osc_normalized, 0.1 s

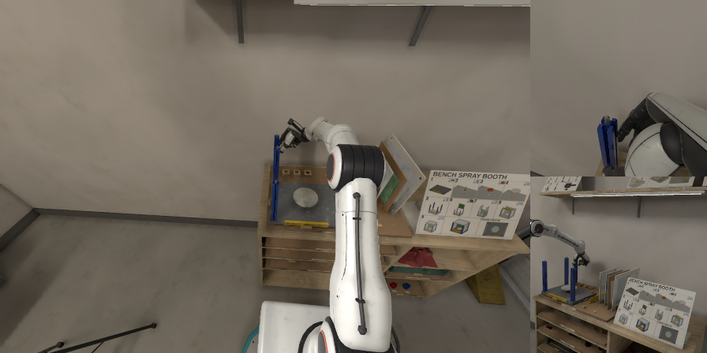R 879 161 209, 1 57 -82, 100 -1 0, 27, tips 21 33 176, 22 100 178, 9 62 105, -14 57 93, -30 56 85. Base. Camera 25 164 821, 72 6 -70, 8 -100 0

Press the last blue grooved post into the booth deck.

[0.001, 0.008, -0.007, 0.000, 0.000, 0.000, 0.61, 0.000, 0.000, 0.000, 0.000, 0.000, 0.000, 0.000, 0.000, 0.000, 0.000, 0.000, 0.000, 0.000, 0.000, 0.000, 0.000, 0.000, 0.000]
